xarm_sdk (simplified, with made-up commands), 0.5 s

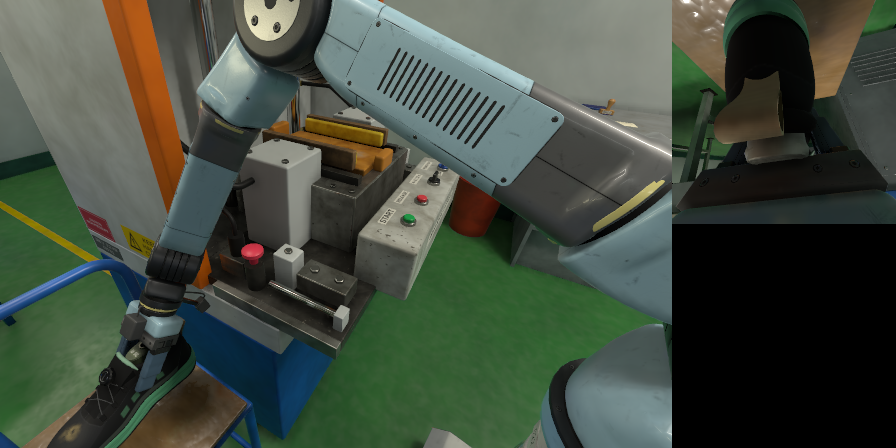R 810 279 620, -7 60 -80, -99 -12 0, 62. Camera 346 310 1173, 50 -67 -55, -78 -62 5
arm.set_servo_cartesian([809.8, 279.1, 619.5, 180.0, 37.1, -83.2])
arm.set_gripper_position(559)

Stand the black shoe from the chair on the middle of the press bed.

arm.set_servo_cartesian([808.7, 276.4, 627.1, 179.9, 37.2, -83.5])
arm.set_gripper_position(468)
